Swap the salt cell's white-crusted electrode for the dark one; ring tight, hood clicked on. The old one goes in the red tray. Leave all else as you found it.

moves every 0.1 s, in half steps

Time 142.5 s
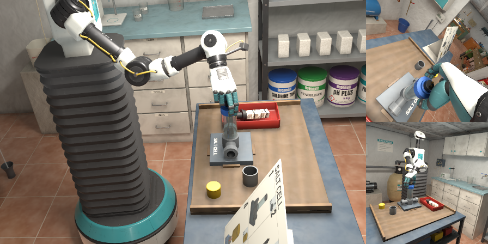C534 R523686544500600500520500402063t515508624i524586626m506586625r490540565l478540558e446667591

hold
Rl500499501
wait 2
Rt500506500i500495500m500495500
hold
Ri500495500m500495500
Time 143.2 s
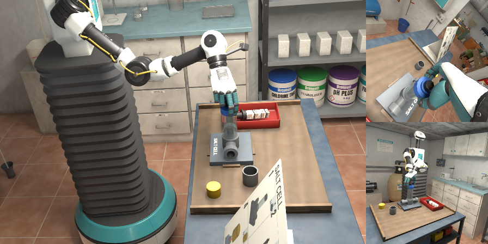C534 R523686544500600500520500402056t515511624i524582626m506582625r490540566l478539560e446667591

Rt500499500i500495500m500495500
R499496501t500499500i500495500m500495500
Ri500499500m500500499
Rt501516499i499495500m500495499r500500499l501500499
Rt502531495i499488498m500488497r500500497l501500497
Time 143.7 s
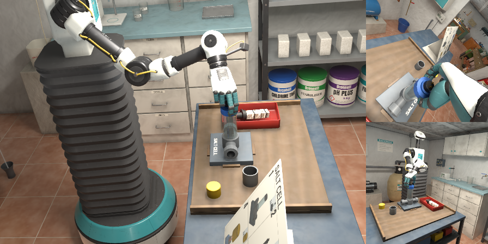C534 R523686544500600500520500402052t515512624i524579626m506579625r490540566l479539559e446667591

Rt504541489i498482496m499482495
Ri498481496r500500497l501500497
Rt503539488i498479495m500479494r500500497l501501497
R497496500500504500500i498479496
R497496500500520500500r500500497l500500498
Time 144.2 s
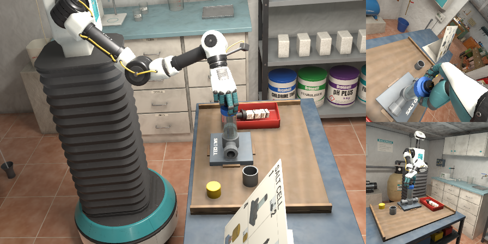C534 R523686544500600500518500402049t514514624i524578625m506578625r490540561l479540555e446667591

R499496501500544500500i498480496m499481495r500500497l500500498
R499496501500562500500
R496496501500570500500t510540489i497482496r500501498l500501498
R493496501500556500500t517539489m499479494
R490494504500530500500t522539489i495483496r499501498
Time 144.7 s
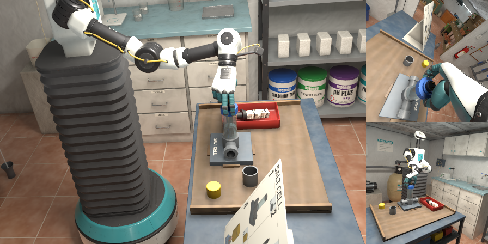C534 R524686544501600499472500404046t500516622i528574625m507579625r491541558l479540552e455656595

R490494504t525539489i494484496r499501499l500501499
Rt527540489i494483496
hold
Rt514521498i497490499m499489498
Rt497501499i501499500m500501500
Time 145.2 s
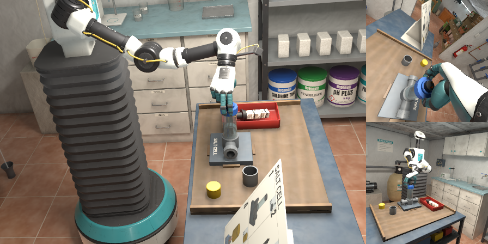C534 R523686544501600500471500404048t504514623i527576625m508579625r490541557l478541551e456656595

Rt497498499i501501500m500503500
Rt498496499i501503500m500504500
Rt503490500i500509500m500510500r500500502l500499502
Rt509490502i499512500m499511500r500500504l501498503
Rt511495502i497508500m499505500r500499503l500498505
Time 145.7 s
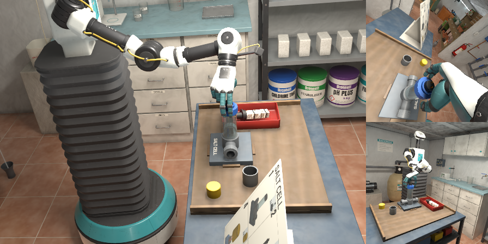C534 R523686544501600500469500405070t506504623i527587626m507590626r490541560l479540554e456655595

Rt509500502i497503500m499499500r500499506l500499503
Rt506502501i497499500l500500502
Rt503502500r500500504l501500502
Rr500500502
Rt501501500r500500502l500500502
R496484501r500500501l500500502
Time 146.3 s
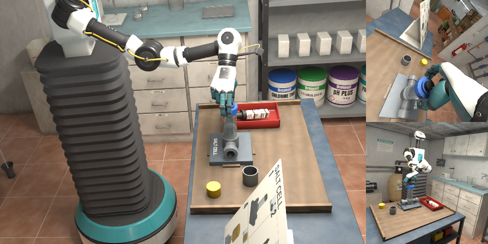C534 R523686544500600500469500405066t514506624i524587626m507588626r490540565l479539558e456655595

R496466501
R497450503
R497440503
R490438490500500497500
R478450469499496493500
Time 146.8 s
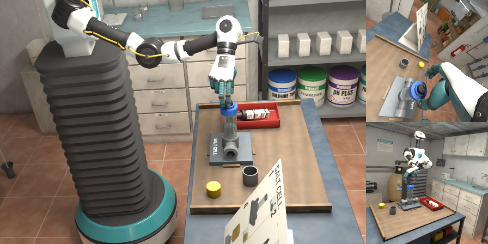C534 R523674543501600500469500405066t515506625i524587626m507588626r490540566l478539559e458651594

R462468444497492486500
R450482426497490480500
R444496414496488476500
R444508414495488474500
R447524420496488473500
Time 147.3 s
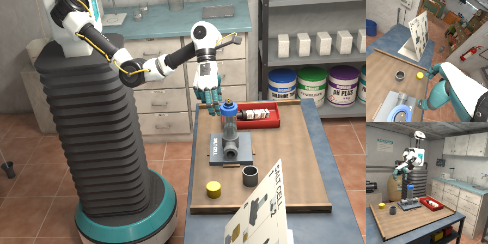C534 R511672524519598498478502403066t515506625i524587626m507588626r490540566l478539559e441663575

R450542426496486473500
R454556433496486473500
R455566437496486473500
R458572440496486473500
R461572440496488473500
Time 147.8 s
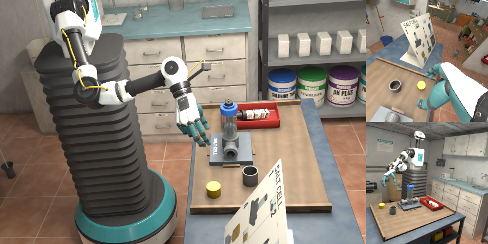C534 R501687505542591498491502400066t515506625i524587626m507588626r490540566l478539559e405663550

R461572440497488475500
R461572440497488475500
R465568447497488477500
R474562459497492483500
R482550473497496489500
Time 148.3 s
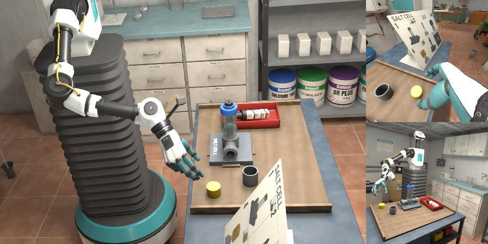C534 R492706491560580502502501400066t515506625i524587626m507588626r490540566l478539559e387655542

R493534490
R499518499499500499500
R500506503
hold
R499498501
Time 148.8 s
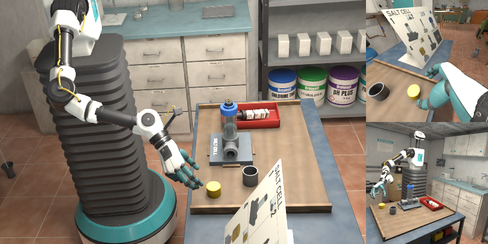C534 R492711490562579502503500400066t515506625i524587626m507588626r490540566l478539559e387660545

hold
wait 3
R501496504
hold
hold
hold
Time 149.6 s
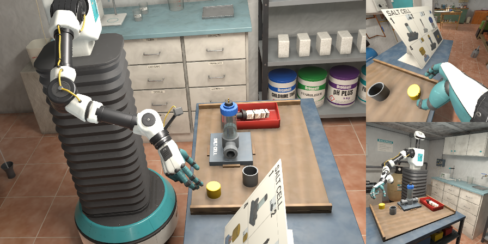C534 R492711490562579501502500400066t515506625i524587626m507588626r490540566l478539559e387660545

R513512502
R525528503
R532538505
R534538503
R532536505
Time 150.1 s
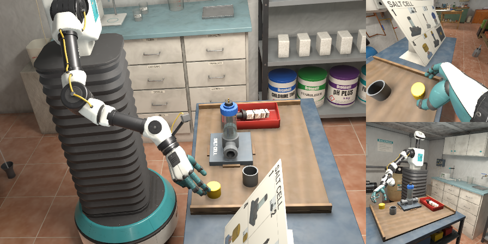C534 R498719490562579502503500400066t515506625i524587626m507588626r490540566l478539559e397670554

R527530505
R520524503
R514518503
R507508504
hold
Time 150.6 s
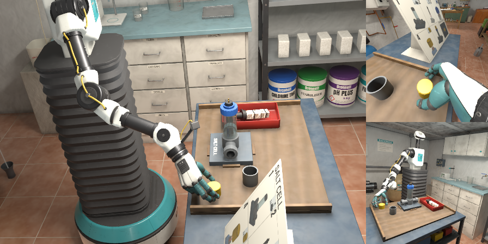C534 R504726490562579502503500400066t515506625i524587626m507588626r490540566l478539559e407673560

hold
hold
R499496501
Rt500511500i500489500m500488500
R497498503
Rt500510500i500489500m500488500
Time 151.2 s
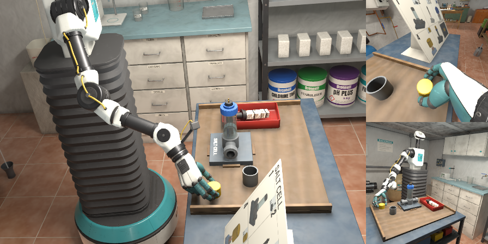C534 R503726490562579501502500400047t515515625i524578626m507578626r490540566l478539559e407673560

Rt500509500
R497496503t500503500i500494500m500494500
Rt500503499i500497499m499496499
Rt501518496i499490498m499489496r500501498l501500498
Rt503533490i498485496m499485494r500500497
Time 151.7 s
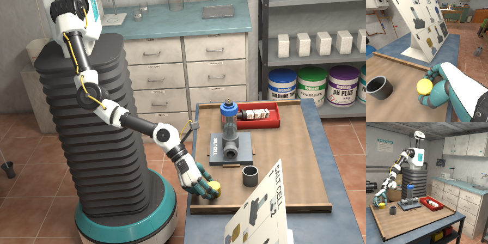C534 R503726490562579501503500400039t515518624i524572625m506573625r490540565l479539558e407673560

Rt503535489i498485496m500484494l501501497
Rt503535489i498483496m500482494r500500497
Rt502532490m500483494r500500497l501500498
Rt502530491i499484496m500484495r500500497l500500498
Rt502526493i499487497m500486496r500500497l500500498
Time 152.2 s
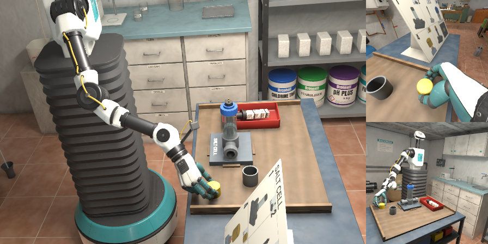C534 R503726490562579501503500400038t515519624i524572625m507573625r490540561l479540555e407673560

Rt501522495i499489498m500488497l500500498
R499484501t501519496i498491498m499489497r500501497l500501498
R499464501t501516497i498492499m499490498l500501498
R500442503t501514498m499491498r500501498
R500424506i499493499m500492498r500501498l500501499
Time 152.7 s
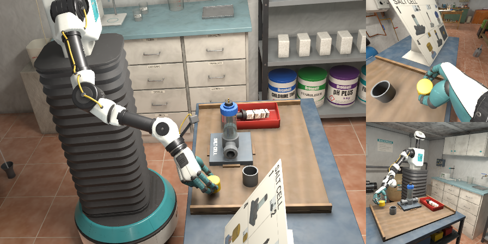C534 R503718490562579501502500400039t515518625i523572626m506572626r490541557l478541552e404671557

R503416517t501515497l500501499
R508408531500498500500r499501499
R512406544501496501500t501515497r499502499
R516404551500496503500t501517497
R519402557500496503500t501519496i499492498m500491497
